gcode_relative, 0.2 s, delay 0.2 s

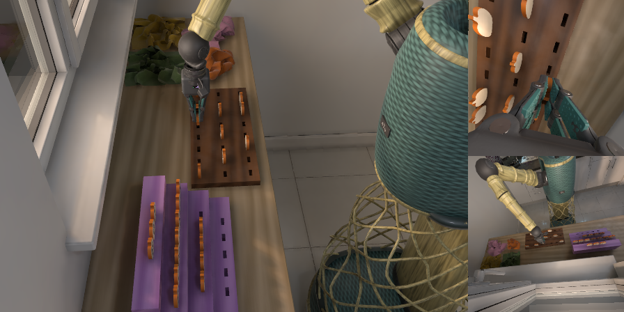R 665 -291 100, 0 0 -100, 100 -2 0, 7. Camera 670 876 1026, -7 -72 -69, -100 9 1

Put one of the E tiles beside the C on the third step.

G91 G1 X0.1 Y46.8 Z4.3 A0.0 B0.0 C0.0 S0.4
